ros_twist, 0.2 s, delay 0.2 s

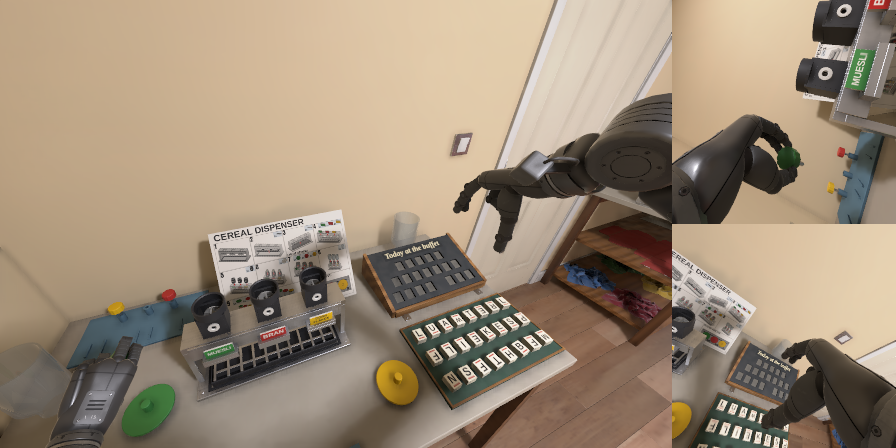R 490 -193 440, 17 5 -98, 92 36 17, 89, tips 15 -6 125, 24 98 126, 6 99 126, -10 40 66, -22 39 59. L 287 454 205, 61 66 -43, -71 23 -66, 26, tips 15 -26 124, 24 -67 125, 6 -67 125, -11 -43 56, -22 -42 51. Base. Head 8 32. Camera 85 13 678, 84 11 -54, 13 -99 0

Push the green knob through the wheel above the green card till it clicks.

right_twist: {linear: {x: 0.000, y: 0.000, z: 0.000}, angular: {x: 0.00, y: 0.00, z: 0.00}}
right_gripper: {position: 0.089}
right_thumb: {thumb_x: 0.000, thumb_y: 0.000, thumb_z: 0.000}
right_index: {index_x: 0.000, index_y: 0.000, index_z: 0.000}
right_middle: {middle_x: 0.000, middle_y: 0.000, middle_z: 0.000}
right_ring: {ring_x: 0.000, ring_y: 0.000, ring_z: 0.000}
right_little: {little_x: 0.000, little_y: 0.000, little_z: 0.000}
left_twist: {linear: {x: 0.015, y: -0.184, z: -0.021}, angular: {x: 0.60, y: -0.13, z: -0.44}}
left_gripper: {position: 0.011}
left_thumb: {thumb_x: 0.000, thumb_y: 0.000, thumb_z: 0.000}
left_index: {index_x: 0.000, index_y: 0.000, index_z: 0.000}
left_middle: {middle_x: 0.000, middle_y: 0.000, middle_z: 0.000}
left_ring: {ring_x: 0.000, ring_y: 0.000, ring_z: 0.000}
left_little: {little_x: 0.000, little_y: 0.000, little_z: 0.000}
cmd_vel: {linear: {x: 0.000, y: 0.000}, angular: {z: 0.00}}
head: {pan: 0.00, tilt: 0.00}
